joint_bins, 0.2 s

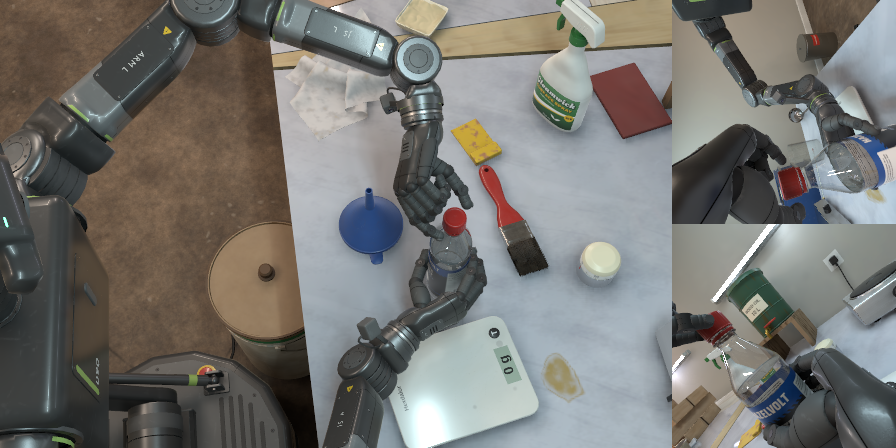R joints 74 16 -108 80 -54 -42 -148, 591 118 112, 27 96 -9, 95 -25 18, 56, tips 15 17 124, 20 90 127, 4 87 125, -13 85 121, -27 83 111. L joints 112 39 -120 70 -3 63 19, 592 122 239, 54 -64 -54, 76 65 -1, 32, tips 15 -15 124, 15 -79 126, 6 -44 75, -10 -40 66, -21 -39 59. Torso joints 239. Camera 427 -381 1231, 0 46 -89, 99 -13 -7

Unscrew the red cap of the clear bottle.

128 128 128 128 128 128 128 109 128 128 128 128 128 128 128 128 128 128 128 128 128 128 128 128 128 128 128 128 128 128 85 128 128 128 128 128 128 128 128 128 128 128 128 128 128 128 128
